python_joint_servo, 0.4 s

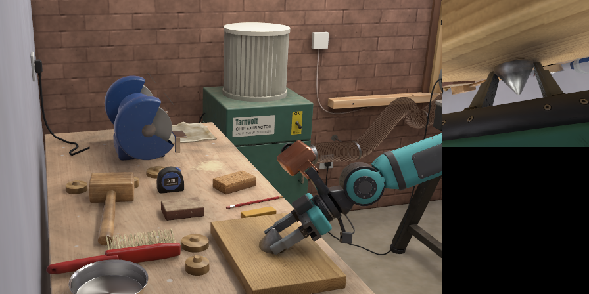R joints -30 -17 129 14 13 -16, 557 305 47, 68 46 -57, -57 82 -1, 59. Camera 124 1360 660, 45 -83 -33, -88 -48 1
arm.servo_j([-0.532, -0.289, 2.250, 0.239, 0.226, -0.278])
arm.gripper.move(0.059)

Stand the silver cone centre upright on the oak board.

arm.servo_j([-0.532, -0.288, 2.251, 0.245, 0.225, -0.283])
arm.gripper.move(0.095)
